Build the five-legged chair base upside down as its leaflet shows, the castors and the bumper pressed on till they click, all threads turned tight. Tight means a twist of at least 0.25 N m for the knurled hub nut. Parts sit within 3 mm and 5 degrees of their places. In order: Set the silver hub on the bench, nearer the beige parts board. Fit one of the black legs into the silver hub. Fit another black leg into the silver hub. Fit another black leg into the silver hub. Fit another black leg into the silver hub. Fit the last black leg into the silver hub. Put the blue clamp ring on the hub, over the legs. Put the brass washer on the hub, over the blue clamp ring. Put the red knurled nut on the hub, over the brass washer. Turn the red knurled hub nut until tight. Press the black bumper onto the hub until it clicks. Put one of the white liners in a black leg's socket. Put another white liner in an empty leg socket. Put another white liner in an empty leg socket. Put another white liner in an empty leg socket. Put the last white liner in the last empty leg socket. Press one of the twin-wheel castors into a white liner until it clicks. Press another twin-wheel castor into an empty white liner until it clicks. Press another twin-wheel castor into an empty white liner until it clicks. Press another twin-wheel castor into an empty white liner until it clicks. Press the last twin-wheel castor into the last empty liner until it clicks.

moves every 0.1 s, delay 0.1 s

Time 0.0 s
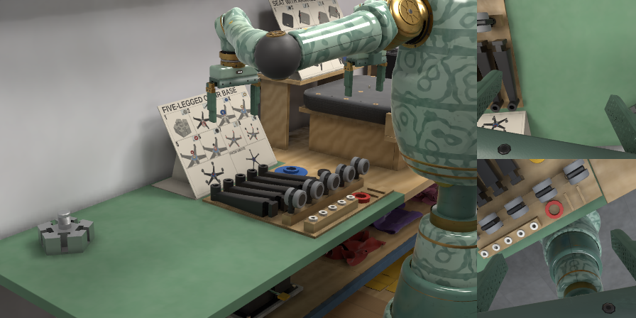C519 R592605712500600499583500556110e652543753 L501605642500600499417500444110e522554574

hold
R500501500 L500501500
R500506500e498496500 L500506500e500506500
R500512500e497496500 L500512500e500514500
R500517500e497501501 L501517500e500520501
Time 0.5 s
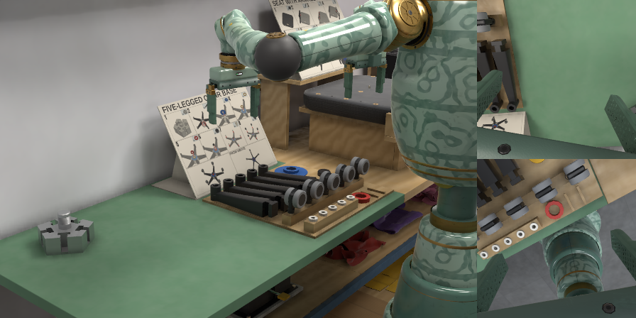C519 R592608712500600499583500556110e652542753 L501608642500600499417500444110e522557574

R500521500e497507501 L500521501e500522501
R501523500e496510501 L500524500e500522501
R501522500e496511502 L500522500e500522501
R500523500e496514502 L501522500e500525501
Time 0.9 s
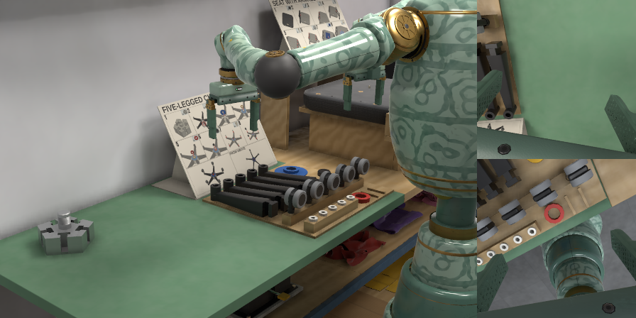C519 R593618712500600499583500556110e650546754 L501618642501600499417500444110e522566574

R500521500e496515502 L501522500e500526501
R500521500e496515503 L500522500e500526501
R501523500e496516503 L500523500e500527502
R500523500499500500500e496516503 L500523500e500526502
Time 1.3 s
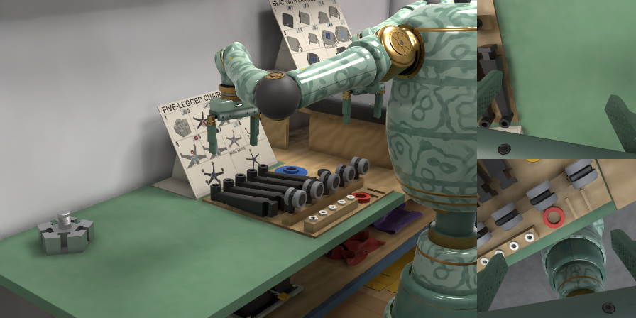C519 R592628713500600499583500556110e648553755 L501628642500600499417500444110e523577574

R500521500e496516503 L500521500e500525501
R500521500e495516503 L501521500e500525501
R501522500e495516503 L501522500e500526502
R501523500e494516503 L501523500e500526502
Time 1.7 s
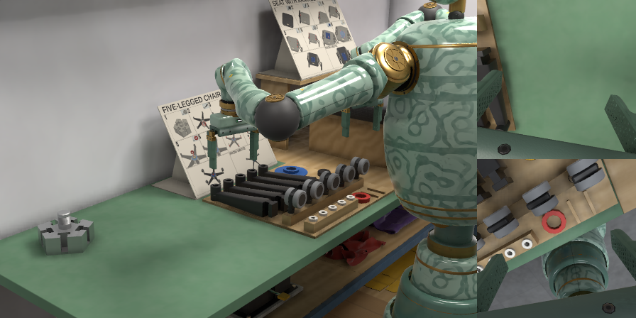C519 R592637713500600498583501555110e646559756 L501638642500600499417500444110e523588575

R500522500e494516503 L500522500e500525501
R500521499e494515503 L500522499e500525501
R500522499e493514502 L501523499e501525501
R500521499e493513502 L501521500e501524501
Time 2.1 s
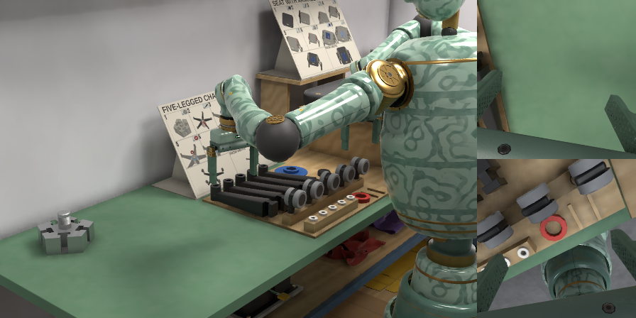C519 R592647712500600498583501556110e644566757 L501647642500600499417500444110e523599575

R501517500e494510502 L500517500e500521501
R501511500e496504500 L500511500e500517501
R501505500501500500500e497498498 L501506499e500508500
Re498497498 L501501499
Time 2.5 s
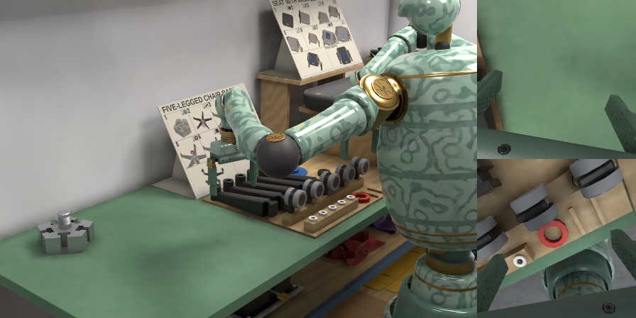C519 R592652713500600499583500555110e642568757 L501653642500600500417500444110e524606575

R501500499
hold
hold
hold
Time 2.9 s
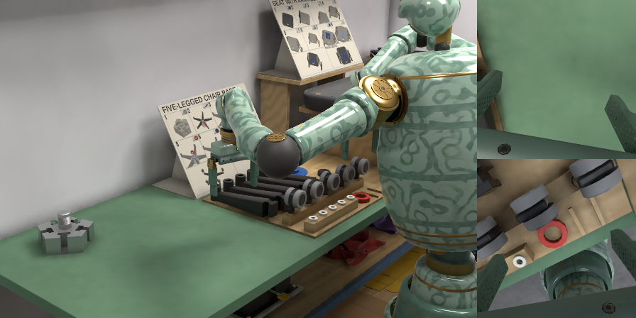C519 R592652712500600499583500555110e641568757 L501653642500600499417500444110e524606575

R500499500 L500501500
Re501499500 L500504500e500503500
R500499500e501501501 L500508500e500507500
Re501503502 L501512500e500511500
Re501504503 L501515500e501514500
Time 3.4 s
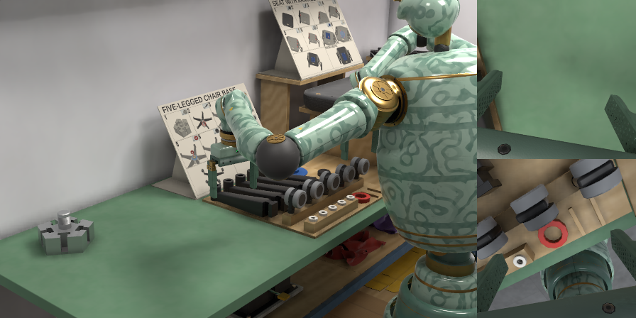C519 R592652712500600499583500555110e642568758 L501655642500600499417500444110e524609575

Re501505503 L500517500e501517501
Re501506503 L500518500e500519502
Re501507503 L501520500e501521501
R500499500500500500500e501507503 L500520500e502521501
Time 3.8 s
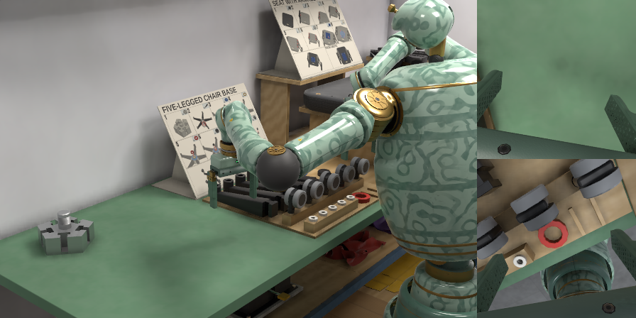C519 R593652712500600499583500556110e642571759 L501663642500600499417500444110e524617575

R500499499e501507503 L500519500e501519501
Re501507503 L501517500e501516501
Re500507503 L501516499e501514501
R500500500e501505502 L500512500e502510500
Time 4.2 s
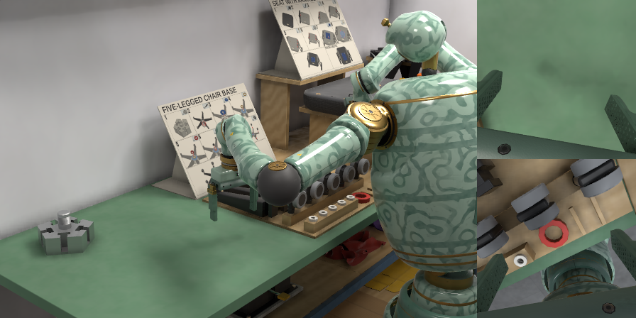C519 R592652712500600499583500556110e642574760 L501672642500600499417500444110e525624575

R500501500e500504501 L501508499e501507500
L501505499e501503499
R500500500
hold
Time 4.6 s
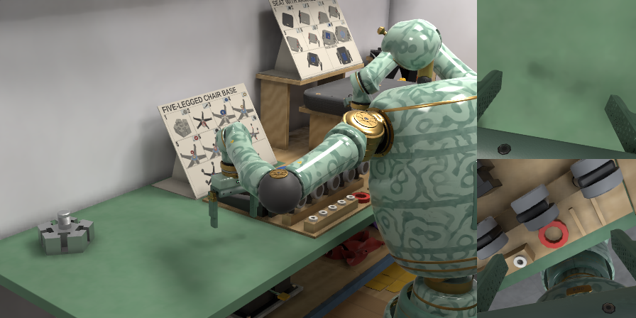C519 R592652713500600500583500556110e642574760 L501674642500600499417500444110e525626575

hold
hold
hold
hold
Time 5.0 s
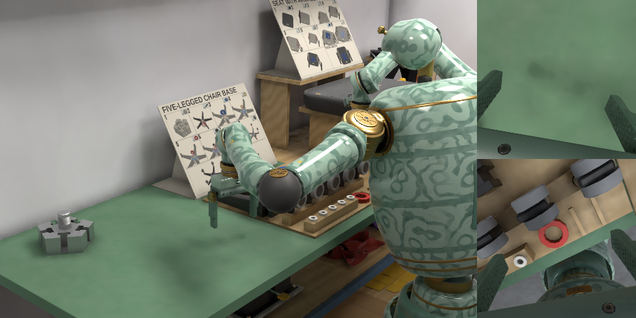C519 R592652712500600499583500556110e642574760 L501674642500600499417500444110e525626575

hold
L500501501501500499500
L499501502
L498502503502499498500e500507501
L497502504503499498500e500508502
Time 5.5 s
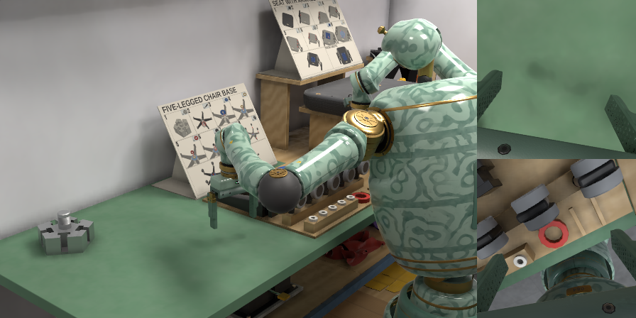C519 R592652712500600499583500556110e642574760 L500675643501600500417501444110e525627576

L497503505503498498500e500509502
L496503506503498497500e499510503
L496504508504499496500e498512505
L495505509505499496500e498512506
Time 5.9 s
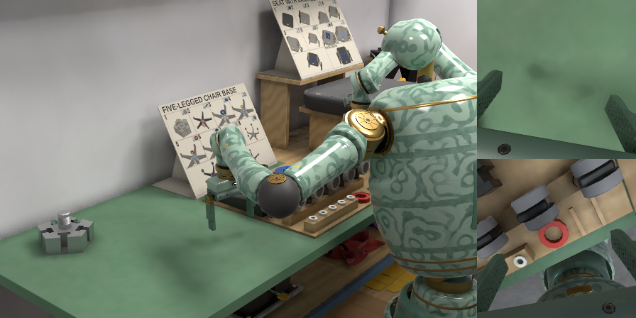C519 R592652712500600499583500556110e642574760 L499676645506600505419508442110e524631577

L495505511506498496500e498513507
L495505513506498495500e497515509
L495505515506499495500e496516511
L494505518507500495500e495516512
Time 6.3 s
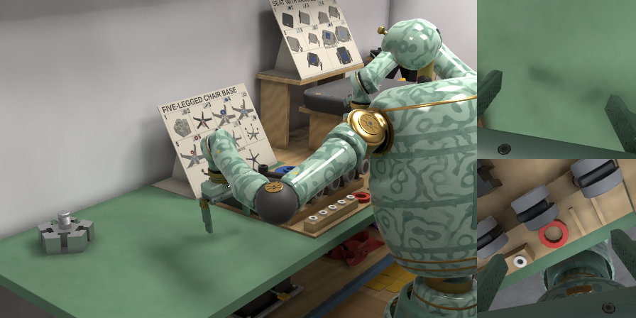C519 R592652712500600500583500556110e642574760 L497679651513598514421518441110e523637581

L494505520507500495500e494516514
L494504522507500494500e493516517
L494502524508501494500e493515518
L494502527508502495500e492514520
